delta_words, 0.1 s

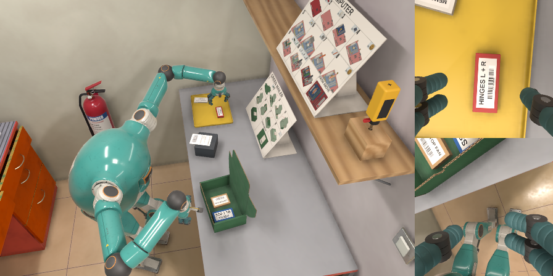R -148 1236 725, 7 94 34, -19 35 -92, 39, tips 0 -29 145, 12 28 146, -12 28 147. L 0 1299 1521, -4 95 29, 99 0 14, 69, tips 0 44 146, 12 -42 147, -12 -43 147. Base. Camera 1404, -4 73 68, 100 5 0

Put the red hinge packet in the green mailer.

R right 0 open 1t500499500i500500500m500500500 L right 3 down 16 away 1 tipnear 5 tipright 1 close 9t500495500i500505500m500505500 B500500500
